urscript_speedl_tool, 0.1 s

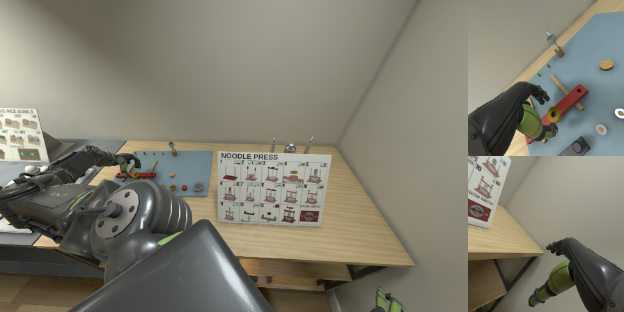R 357 576 28, 46 81 36, 64 -59 50, 96, tips 15 -12 123, 21 106 124, 4 106 125, -13 107 122, -28 104 102. L -509 591 530, -1 100 0, -15 0 -99, 52, tips 14 -13 125, 24 -80 125, 6 -80 125, -10 -40 66, -22 -39 60. Base. Head 51 43. Camera 649, 0 68 74, 100 0 0

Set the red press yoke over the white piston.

speedl(in_tool([0.000, 0.000, 0.000, 0.00, 0.00, 0.00]), a=5) # right
rq_move(0) # right
set_thumb([0.000, 0.000, 0.000]) # right
set_index([0.000, 0.000, 0.000]) # right
set_middle([0.000, 0.000, 0.000]) # right
set_ring([0.000, 0.000, 0.000]) # right
set_little([0.000, 0.000, 0.000]) # right
speedl(in_tool([-0.003, 0.003, 0.069, -0.01, 0.01, -0.08]), a=5) # left
rq_move(116) # left
set_thumb([0.000, 0.000, 0.000]) # left
set_index([0.000, 0.000, 0.000]) # left
set_middle([0.000, 0.000, 0.000]) # left
set_ring([0.000, 0.000, 0.000]) # left
set_little([0.000, 0.000, 0.000]) # left
set_base([0.000, 0.000, 0.00])
set_head([0.00, 0.00])
